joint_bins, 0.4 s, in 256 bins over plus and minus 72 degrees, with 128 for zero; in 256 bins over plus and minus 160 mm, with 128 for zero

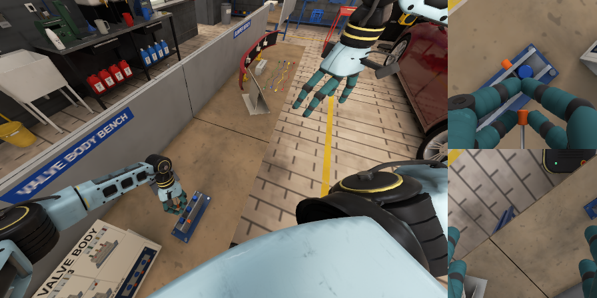R joints 34 121 -14 116 -57 99 105, 314 -421 556, 0 0 -100, 0 100 0, 112, tips 19 -66 131, 19 66 131, -19 66 131, -19 -66 131. L joints 68 16 -103 76 -85 80 145, 367 53 158, -42 3 -90, 7 100 0, 0, tips 19 5 130, 19 -8 130, -19 -11 131, -19 12 131. Torso joints 923. Base. Camera 120 -36 795, 55 -27 -79, -45 -90 0

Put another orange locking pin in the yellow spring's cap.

128 128 128 128 128 128 128 255 128 128 128 128 128 128 128 128 128 128 128 128 125 128 127 137 132 112 162 1 128 128 128 128 128 128 128 128 128 128 128 128 128 128 128 128
